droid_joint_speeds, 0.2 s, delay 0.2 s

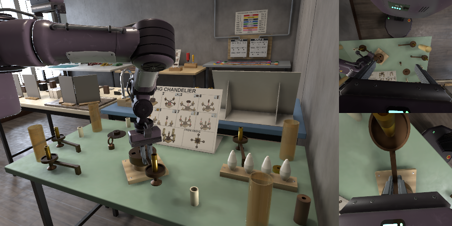R joints 86 53 -116 102 -63 -8 84, 429 -267 866, -1 -1 -100, -80 60 0, 11. L joints 165 10 -109 107 -56 69 -163, 306 -32 1317, 0 0 -100, 0 100 0, 110. Torso joints 805. Base. Camera -135 -763 1308, 78 53 -33, 55 -84 -5

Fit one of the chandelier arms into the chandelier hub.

[-0.01, 0.01, 0.00, -0.01, 0.04, 0.01, -0.03, 0.69, 0.00, 0.00, 0.00, 0.00, 0.00, 0.00, 0.00, 0.00, 0.000, 0.000, 0.000, 0.00]
